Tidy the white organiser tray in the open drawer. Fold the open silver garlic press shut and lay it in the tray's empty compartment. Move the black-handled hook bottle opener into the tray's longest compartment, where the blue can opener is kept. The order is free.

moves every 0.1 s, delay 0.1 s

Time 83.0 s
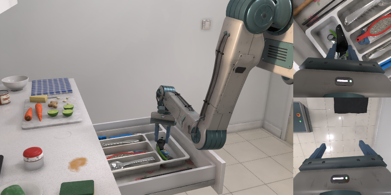C520 R634597656475596509462482591110e673583573 L518656541490596472406500534038e555610470

L460497531501525500500
L460497531501525501500
L461497531501525501500
L462497531500525501500
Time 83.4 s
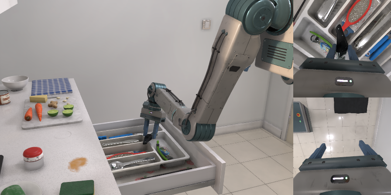C520 R634597656475596509462482591110e673583573 L504656551483596476420500559038e548608479

L461497532500525500500
L461497532501525500500
L461497532501525500500
L462497532501525500500
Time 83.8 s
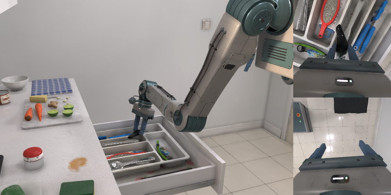C520 R634597656475596509462482591110e673583573 L491655562477596482440501580038e541603488

L463497531501524501500
L466497528501523501500
L473497523501519501500
L480497517500514500500
